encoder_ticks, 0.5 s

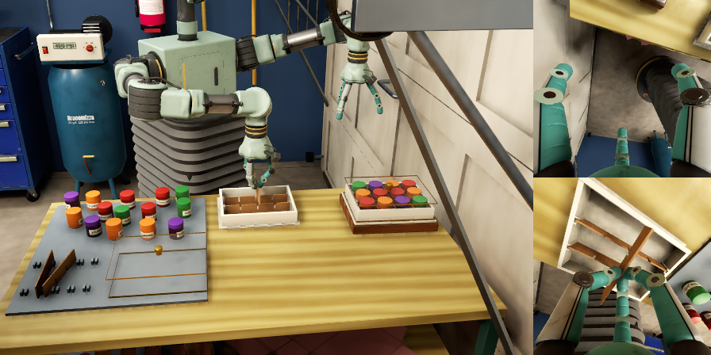R joints 97 24 -100 100 -116 99 -13, 488 -78 92, -1 0 -100, -53 -85 1, 0, tips 0 -9 146, 5 4 146, -6 4 146. L joints 114 51 -100 97 -115 120 -73, 490 308 234, 0 0 -100, 22 -98 0, 142, tips 0 82 147, 71 -41 147, -71 -41 147. Torso joints 287. Base. Camera 1525 -884 769, -69 56 -45, 63 78 0
3146,2320,915,3185,733,3173,1901,0,0,-9,146,5,4,146,-6,4,146,3350,2630,907,3154,745,3408,1222,142,0,82,147,71,-41,147,-71,-41,147,287,0,0,2048

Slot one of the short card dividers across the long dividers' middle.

3134,2318,914,3185,723,3162,1913,0,0,2,139,-9,-5,136,8,-5,136,3350,2631,907,3154,745,3408,1222,142,0,82,147,71,-41,147,-71,-41,147,287,0,0,2048
